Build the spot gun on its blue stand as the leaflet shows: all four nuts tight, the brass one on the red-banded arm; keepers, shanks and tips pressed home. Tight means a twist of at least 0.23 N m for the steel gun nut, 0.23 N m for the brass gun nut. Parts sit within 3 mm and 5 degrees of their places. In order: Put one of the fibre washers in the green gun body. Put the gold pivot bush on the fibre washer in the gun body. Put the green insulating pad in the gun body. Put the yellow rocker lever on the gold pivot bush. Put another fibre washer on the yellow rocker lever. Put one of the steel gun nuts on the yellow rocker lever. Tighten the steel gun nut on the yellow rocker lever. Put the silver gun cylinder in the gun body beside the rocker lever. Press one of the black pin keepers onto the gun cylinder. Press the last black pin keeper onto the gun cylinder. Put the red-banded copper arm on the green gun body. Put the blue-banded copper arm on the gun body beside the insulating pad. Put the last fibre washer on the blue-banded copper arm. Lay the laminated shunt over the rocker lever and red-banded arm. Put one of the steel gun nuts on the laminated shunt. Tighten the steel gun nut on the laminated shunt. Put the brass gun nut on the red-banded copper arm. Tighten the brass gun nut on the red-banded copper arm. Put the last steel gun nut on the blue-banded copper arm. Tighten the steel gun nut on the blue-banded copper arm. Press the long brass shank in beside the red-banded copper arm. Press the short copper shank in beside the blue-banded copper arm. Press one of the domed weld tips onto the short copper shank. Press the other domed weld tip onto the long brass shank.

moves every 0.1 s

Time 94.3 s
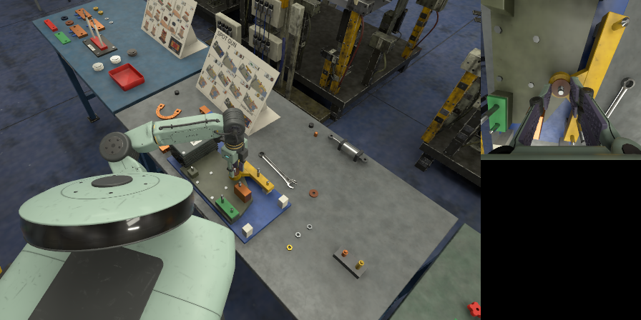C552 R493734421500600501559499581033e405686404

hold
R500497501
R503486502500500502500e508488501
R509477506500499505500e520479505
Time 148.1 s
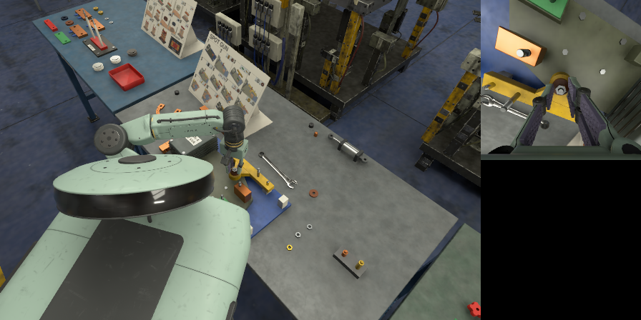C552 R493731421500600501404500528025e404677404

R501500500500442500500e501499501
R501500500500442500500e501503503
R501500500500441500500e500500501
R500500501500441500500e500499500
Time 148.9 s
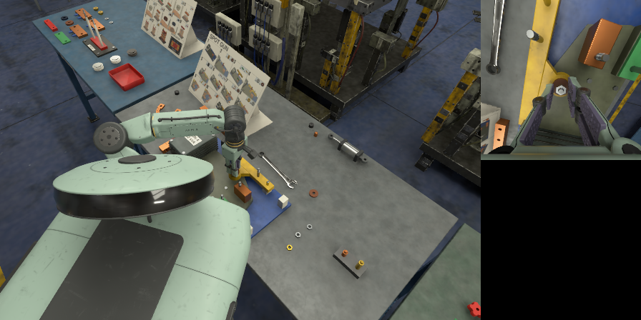C552 R493731421500600501446500416025e405674403

R500500500500500500500
hold
R500500500
R500500500500500500482
hold
R500500500500501500500
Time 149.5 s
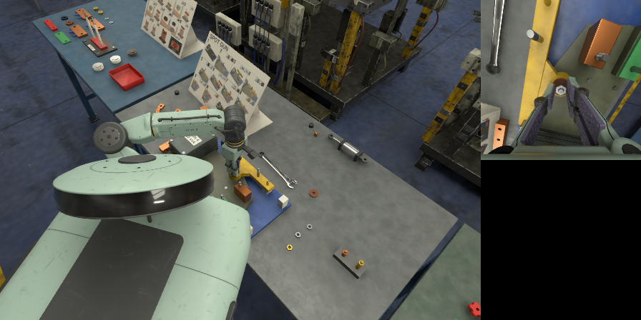C552 R493731421500600501446500416018e405674403

hold
R500500500500504500500
R500500500500522500500
R500500500500542500500
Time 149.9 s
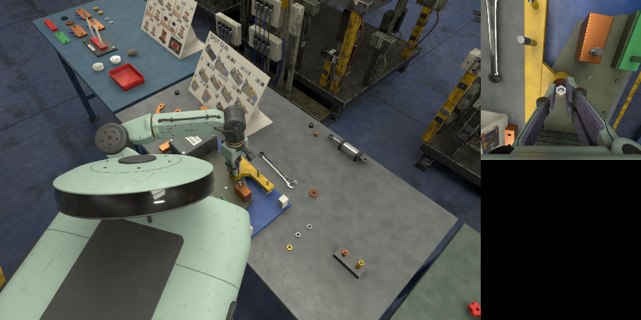C552 R493731421500600501428500430016e405676404

R499500500500552500500e500526512
R499500500500553500500
R499500500500552500500e501519508
R499500500500553500500e500507502
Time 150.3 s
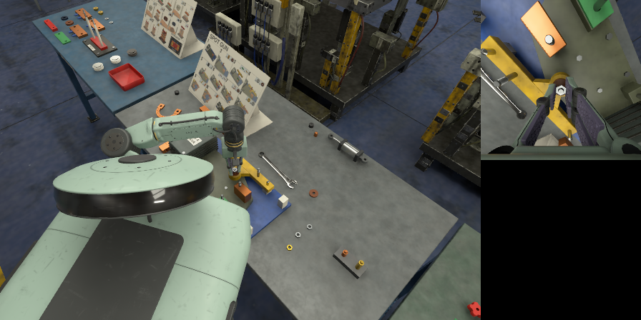C552 R493731421500600500400500503016e405687409

R499500500500554500500e499497498
R499500501500553500500e499500499
R499500501500553500500e500501500
R500500501500552500500e500502501
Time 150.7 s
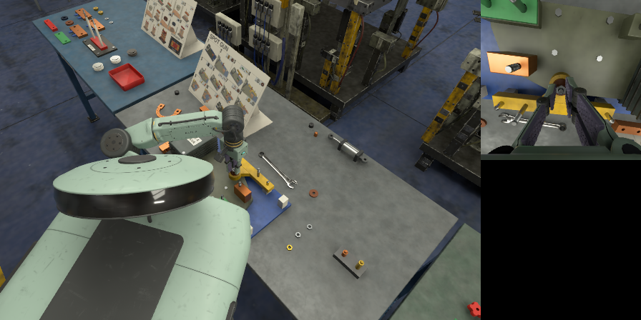C552 R493731421501600500432500573016e404687408

R500500501501552500500e500500500
R500500501501554500500e501502501
R500500501500553500500e499496498
R500500501500554500500e500502501
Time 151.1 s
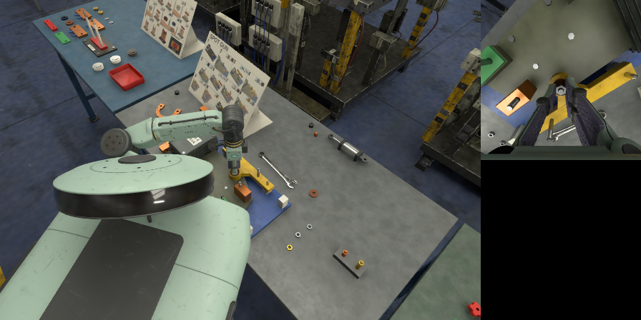C552 R493731421501600500505500600016e404687408

R500500501500553500500e500499500
R500500501500553500500e500499500
R501500501500552500500e501497500
R501500501500553500500e501502502
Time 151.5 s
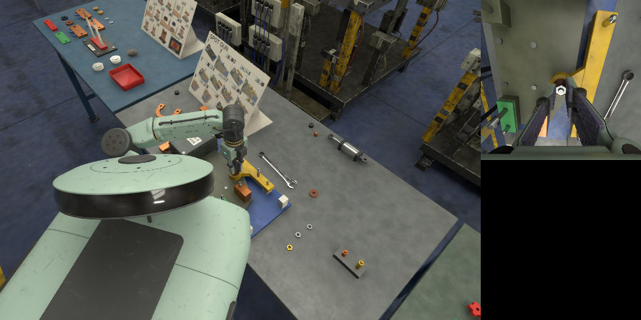C552 R493731421500600499575501566016e405687409

R501500501500553499500e500500500
R501500501500553499500e499501500
R501500500500553500500e500498500
R501500500501553500500e500496499
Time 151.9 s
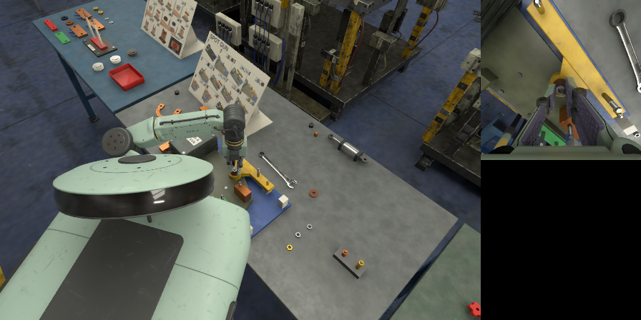C552 R493731421499600499600501492016e405687409

R501500500500552499500e500500500
R501500500500552500500e500501501
R501500500500554500500e501503502
R501500500500550500500e501509504
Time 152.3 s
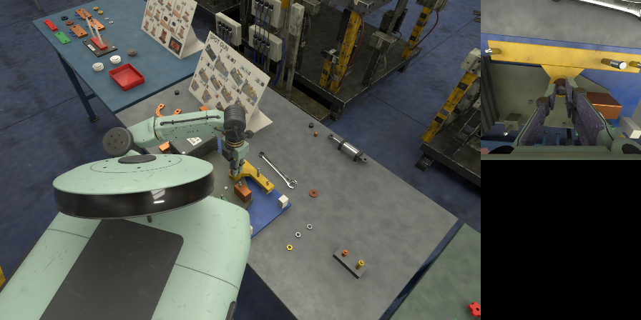C552 R493731421499600500565501424016e406687410

R500500500500531500500
R500500500500512500500
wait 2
R500500500500500500514
R500500500500499500509
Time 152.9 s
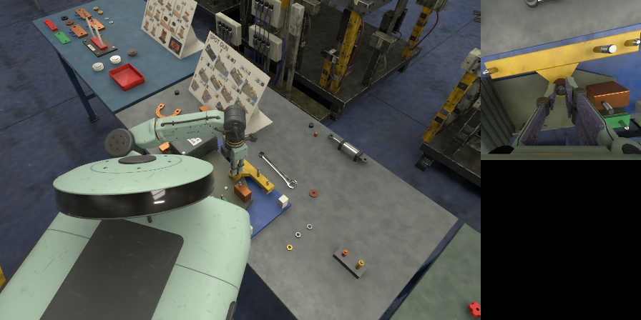C552 R493731421499600500550501413016e406690411

hold
R500500500500495500500
R500500500500476500500e497489495
R500500500500454500500e496478490
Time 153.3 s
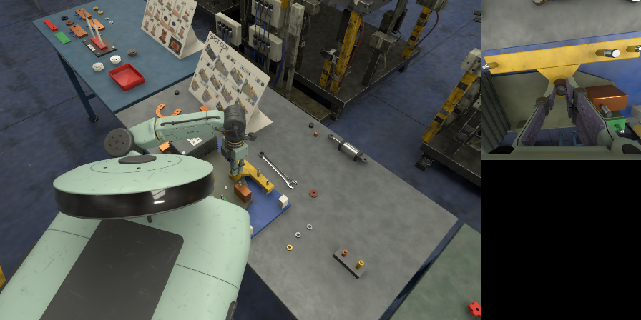C552 R493731421499600500563500422020e406688410

R499500500500443500500e496472486
R499500501500442500500
R499500501500442499500e497486491
R499500500500442499500e496490492
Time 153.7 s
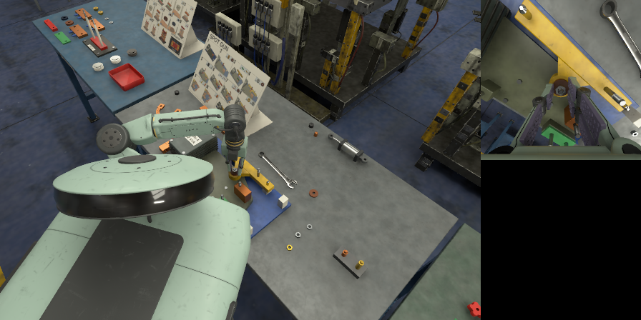C552 R493731421500600499600500497025e405678405

R499500499500443500500e499498498
R500499500500443500500e500505502
R500500500500441500500e499500499
R499500500500442500500e499500499
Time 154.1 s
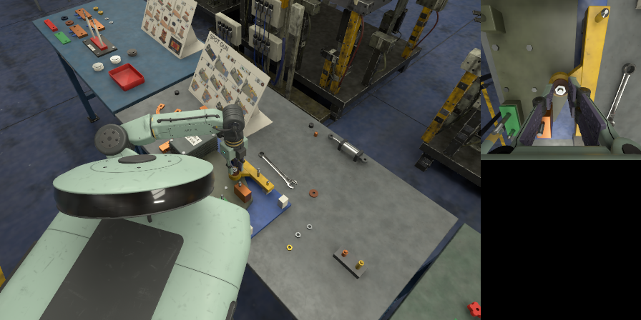C552 R493731421501600500567500574025e404677404

R500500499500441500500e499502500
R500500499500442500500e500499499
R500500499500442500500e500500500
R500500499500443500500e501501501
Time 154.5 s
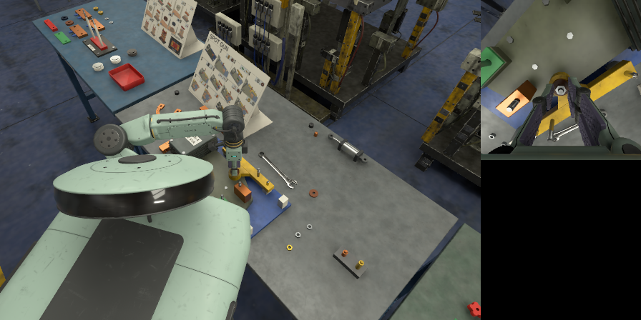C552 R493731421501600500486500599025e404678404

R500500500500442500500e500501501
R501500500500442500500e501500501
R501500499500442500500e501498500
R501500499500442500500e501500501
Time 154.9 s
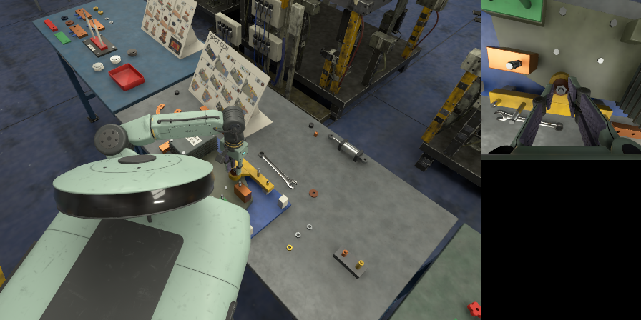C552 R493731421500600501415500553025e404677404

R500500500500442499500e500501500
R501500500500441499500e500499500
R501500500500441500500e501501502
R501500500499441500500e502499501
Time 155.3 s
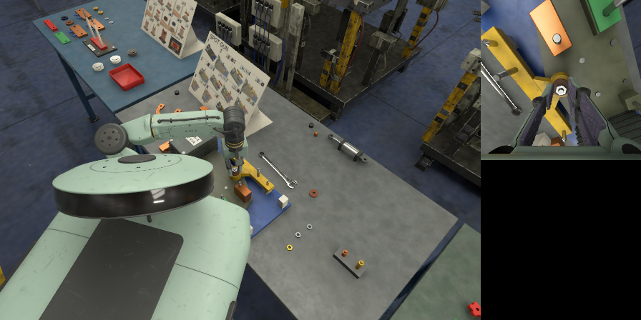C552 R493731421500600501405500470025e404677404

R500500501500441500500e501498500
R500500501500446500500
R501500500500466500500
R500500500500487500500
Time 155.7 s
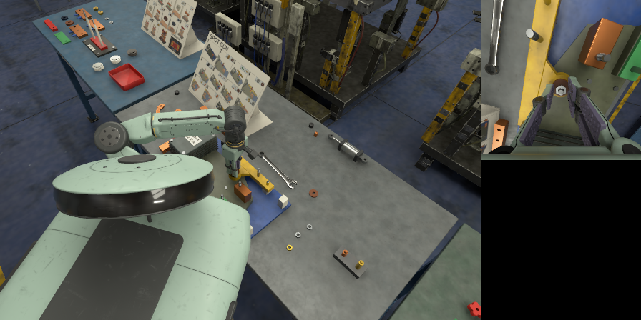C552 R493731421499600500448500414025e405674403

hold
hold
R500500500500500500482
hold
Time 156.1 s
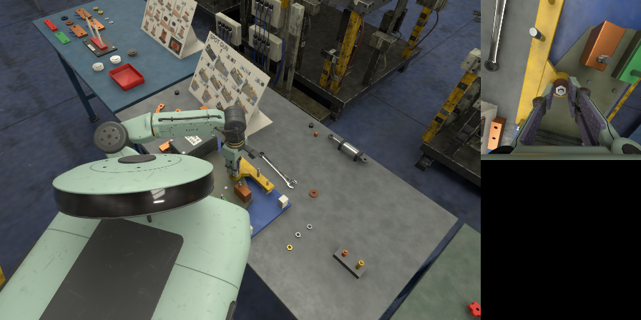C552 R493731421499600500450500413023e405674403

R500500500500501500500
R500500500500505500500
R500500500500523500500
R500500500500542500500
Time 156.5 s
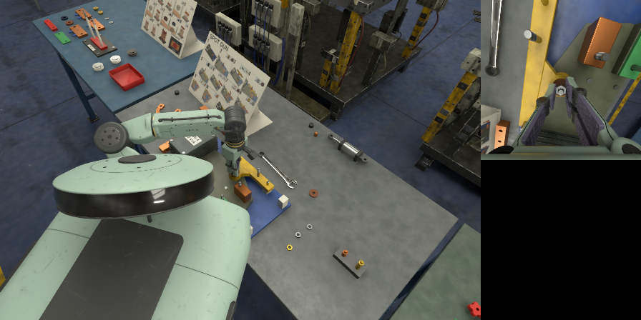C552 R493732421499600500438500422016e405676404

R499500500500552500500e499526511
R499500500500554500500
R499500500500553500500e501520508
R499500500500553500500e500506502
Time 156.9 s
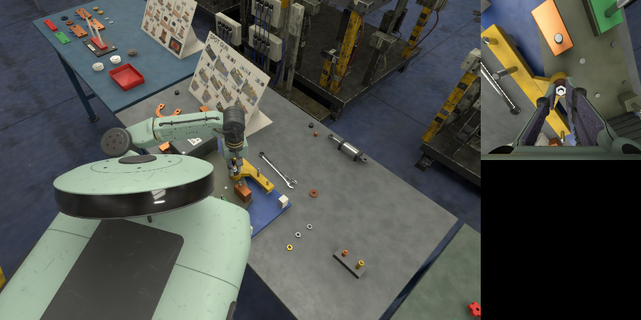C552 R493732421500600501401500488016e405687409

R499500500500554500500e498498498
R499500500500554500500e498501499
R500500501500554500500e499501500
R500500501500553500500e500503501
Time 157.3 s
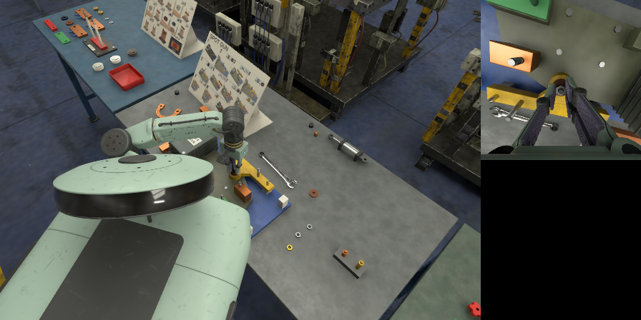C552 R493732421500600500423500563016e404687409

R500500501500554500500e499501500
R500500501500554500500e500503501
R500500501500554500500e499496498
R500500501500554500500e500500500
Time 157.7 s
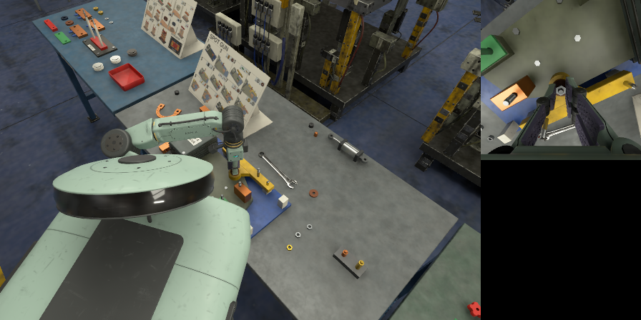C552 R493732421501600500491500600016e404687408

R500500501500555500500e500499500
R500500501500554500500e502500501
R501500501500554500500e501497500
R501500501500554500500e500501501
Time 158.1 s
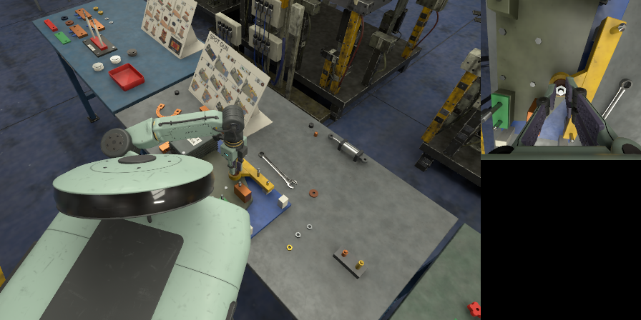C552 R493732421500600499566500575016e405687409

R501500500500554500500e501500501
R501500500500553500500e501503502
R501500500500554500500e501500501
R501500500500553500500e501495499
